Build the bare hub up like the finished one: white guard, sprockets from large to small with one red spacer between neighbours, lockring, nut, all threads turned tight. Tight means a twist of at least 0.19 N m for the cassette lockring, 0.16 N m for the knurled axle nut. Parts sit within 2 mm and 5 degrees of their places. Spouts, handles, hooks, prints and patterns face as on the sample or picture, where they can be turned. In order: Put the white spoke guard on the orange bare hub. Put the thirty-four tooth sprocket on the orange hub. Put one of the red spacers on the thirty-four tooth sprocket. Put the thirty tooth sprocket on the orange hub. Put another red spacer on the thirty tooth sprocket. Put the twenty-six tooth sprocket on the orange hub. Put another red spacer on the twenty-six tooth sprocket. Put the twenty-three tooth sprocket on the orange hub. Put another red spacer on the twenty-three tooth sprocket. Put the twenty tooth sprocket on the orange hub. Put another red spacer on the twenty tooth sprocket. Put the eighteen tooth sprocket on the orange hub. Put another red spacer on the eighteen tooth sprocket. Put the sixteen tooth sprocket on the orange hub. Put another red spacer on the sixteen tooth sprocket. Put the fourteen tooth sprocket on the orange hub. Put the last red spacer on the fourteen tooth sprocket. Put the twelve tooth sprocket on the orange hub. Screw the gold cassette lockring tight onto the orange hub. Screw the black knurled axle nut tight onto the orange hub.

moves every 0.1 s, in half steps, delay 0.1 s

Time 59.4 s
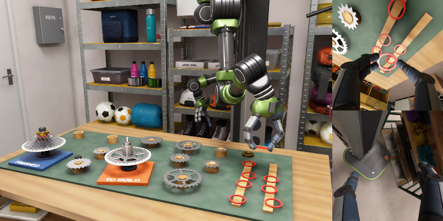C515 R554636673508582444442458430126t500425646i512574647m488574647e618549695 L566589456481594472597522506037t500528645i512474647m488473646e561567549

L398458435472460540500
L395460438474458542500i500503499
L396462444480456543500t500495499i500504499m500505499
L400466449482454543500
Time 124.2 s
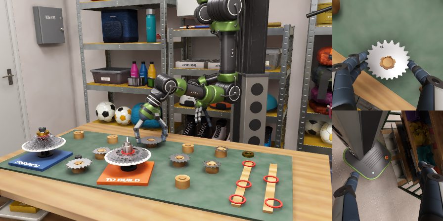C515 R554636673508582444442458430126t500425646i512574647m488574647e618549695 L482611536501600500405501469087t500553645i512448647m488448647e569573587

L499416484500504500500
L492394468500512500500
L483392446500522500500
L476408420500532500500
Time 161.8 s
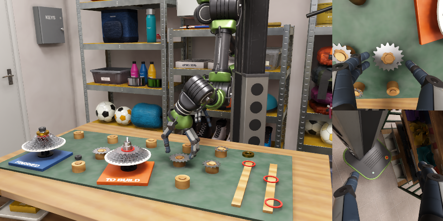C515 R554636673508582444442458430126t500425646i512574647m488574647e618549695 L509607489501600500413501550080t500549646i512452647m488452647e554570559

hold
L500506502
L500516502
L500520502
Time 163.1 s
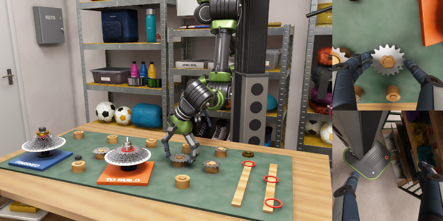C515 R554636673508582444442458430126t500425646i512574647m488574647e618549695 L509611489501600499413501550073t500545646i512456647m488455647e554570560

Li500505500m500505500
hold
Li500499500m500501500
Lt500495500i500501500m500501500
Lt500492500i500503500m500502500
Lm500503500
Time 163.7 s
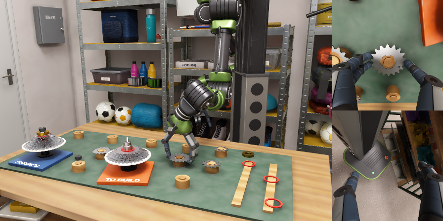C515 R554636673508582444442458430126t500425646i512574647m488574647e618549695 L509611489501600499413501550070t500544646i512457647m488457647e554570560

Li500505500m500505500
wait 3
L500500502
hold
hold
L498486502
L494468499
L486436487493500503500
L480410474485502505500
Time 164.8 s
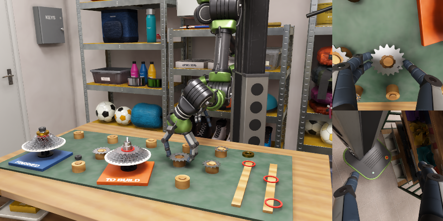C515 R554636673508582444442458430126t500425646i512574647m488574647e618549695 L508608489501600499413501550069t500543646i512457647m488457647e554570559

L469396456472510509500
L460398440461520511500
L454410431452534509500
L450426428446544504500
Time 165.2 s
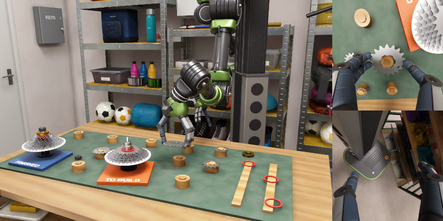C515 R554636673508582444442458430126t500425646i512574647m488574647e618549695 L503591480495598482417506556069t500543646i512457647m488457647e550568553

L449440432445552500500
L450452440446556496500
L448462450448558493500
L449468458449560491500
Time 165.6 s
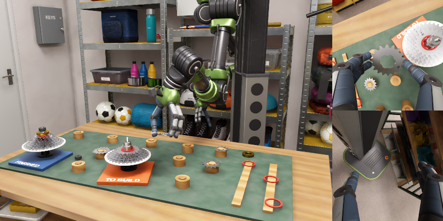C515 R554636673508582444442458430126t500425646i512574647m488574647e618549695 L494581467484588454438527574069t500543646i512457647m488457647e546565549

L449474466454562487500
L450478473456562486500
L449482480458564484500
L447486488460564483500
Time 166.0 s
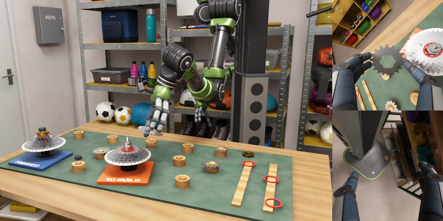C515 R554636673508582444442458430126t500425646i512574647m488574647e618549695 L484576460471574440471553580069t500544646i512457647m488457647e543564547

L448488497463566481500
L449490503463566479500
L448490507465568479500
L447492511465568479500
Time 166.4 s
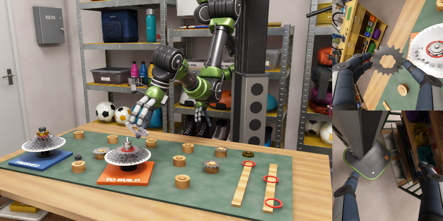C515 R554636673508582444442458430126t500425646i512574647m488574647e618549695 L474574459454565439509572569069t500544646i512457647m488457647e539563546

L449492513467568478500
L450496517468568476500
L454496520468568476500
L457500523470568474500
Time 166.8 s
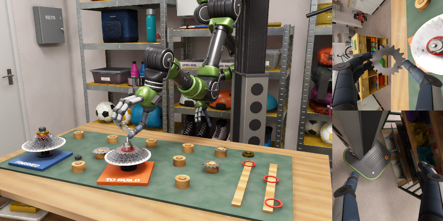C515 R554636673508582444442458430126t500425646i512574647m488574647e618549695 L465574461439561449544579543069t500544646i512457647m488457647e536562546

L463502526472566473500
L466504528473566471500
L472508531475566469500
L478510533476568467500
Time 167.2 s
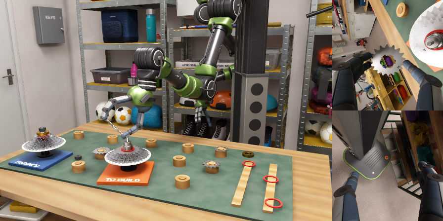C515 R553636673508582444442458430126t500425646i512574647m488574647e618549695 L458575465432565465567574506069t500544646i512457647m488457647e533560545

L484512532478566465500
L490514531478566463500
L497514530481566462500
L501514529481564460500
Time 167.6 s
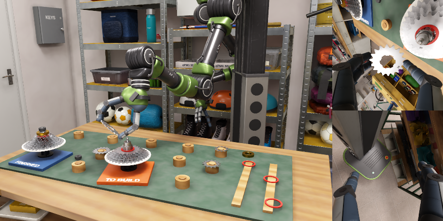C515 R553636673508582444442458430126t500425646i512574647m488574647e618549695 L455577471437576483576556467069t500544646i512457647m488457647e529559546

L507514528483564458500
L514512525486562457500
L519508520486562455500
L523506518486560453500
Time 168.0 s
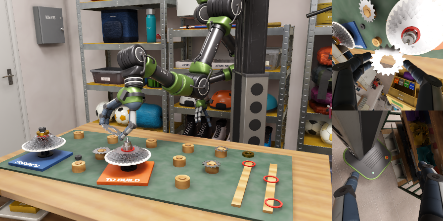C515 R553636673508582444442458430126t500425646i512574647m488574647e618549695 L456581476454589497568533434069t500544646i512457647m488457647e526557546

L528502515489560451500
L530504512489558451500
L531516508491554452500
L530530505492548456500
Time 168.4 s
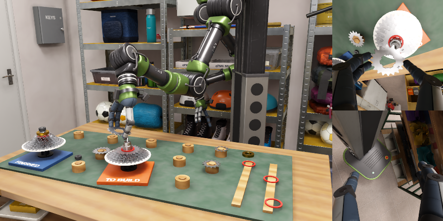C515 R553636673508582444442458430126t500425646i512574647m488574647e618549695 L461582478482598502546510412069t500544646i512457647m488457647e523556547

L522540504496532469500
L512542502
L506530503
hold
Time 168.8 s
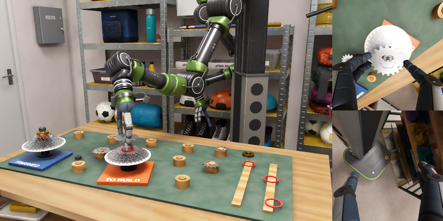C515 R553636673508582444442458430126t500425646i512574647m488574647e618549695 L465589478500600501530501405069t500543646i512457647m488457647e523557548

L502502502
hold
hold
L502502502
L502506502
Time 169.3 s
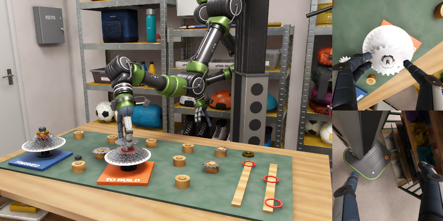C515 R553636673508582444442458430126t500425646i512574647m488574647e618549695 L465590478500600501530501405069t500543646i512457647m488457647e523557549

L504510503
L502510502
L502508502
L502506502
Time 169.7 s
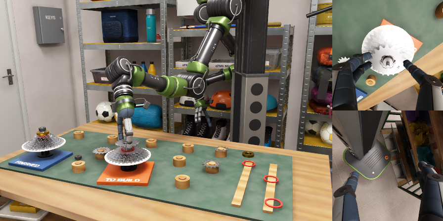C515 R553636673508582444442458430126t500425646i512574647m488574647e618549695 L465593478500600501530501405069t500543646i512457647m488457647e523558549

L502506502
L502506500
L502506500
L504508503
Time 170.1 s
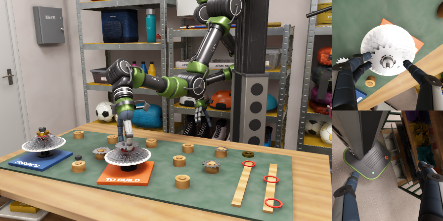C515 R553636673508582444442458430126t500425646i512574647m488574647e618549695 L465594478500600501530501405069t500544646i512457647m488457647e523558549

L502508502
L502508502t500496500i500504500m500504500
L502504502t500499500i500501500m500501500
L502502502t500501500i500497500m500499500
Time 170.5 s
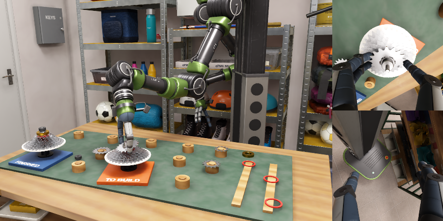C515 R553636673508582444442458430126t500425646i512574647m488574647e618549695 L465596478500600501530501405068t500543646i512459647m488457647e524558549

Lt500502500i500496500m500498500
Lt500504500i500494500m500497500
Lt500504500i500495500m500496500
hold
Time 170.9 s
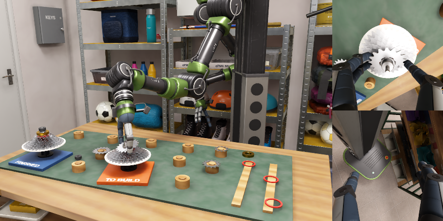C515 R553636673508582444442458430126t500425646i512574647m488574647e618549695 L465596478500600501530501405074t500546646i512455647m488455647e524558549

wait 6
L504496503
hold
hold
hold
L500498500505502493500
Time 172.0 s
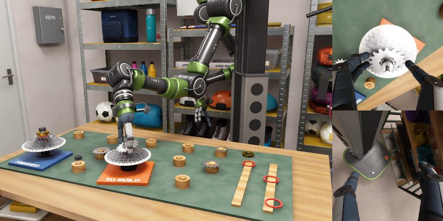C515 R553636673508582444442458430126t500425646i512574647m488574647e618549695 L465596478500600501530501405079t500548646i512453647m488452647e524558549

L498496500509502483500
L496496499515500474500
L496496499518500471500
L498496500518500471500
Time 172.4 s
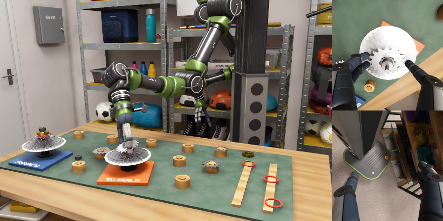C515 R553636673508582444442458430126t500425646i512574647m488574647e618549695 L465596478510599507530504405079t500548646i512453647m488452647e518553545

L500494500513500476500
L502494502509500483500
L502496502
L502496502503500496500
